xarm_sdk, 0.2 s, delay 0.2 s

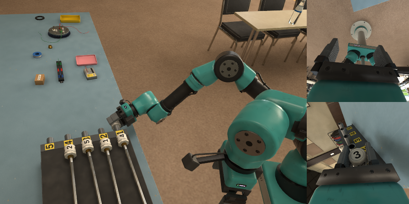R 851 -257 75, 75 55 -37, -33 -17 -93, 39. L 500 175 409, 0 0 -100, 0 -100 0, 94. Camera 688 477 896, 0 -75 -67, -99 -10 11
right.set_servo_cartesian([851.4, -256.6, 75.5, -111.5, 2.9, -55.1])
right.set_gripper_position(356)
left.set_servo_cartesian([500.4, 175.4, 409.0, 179.9, 0.0, 0.0])
left.set_gripper_position(850)

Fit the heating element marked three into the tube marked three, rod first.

right.set_servo_cartesian([852.5, -259.4, 75.5, -111.5, 2.9, -55.2])
right.set_gripper_position(256)
left.set_servo_cartesian([500.4, 175.3, 409.2, 180.0, -0.1, 0.0])
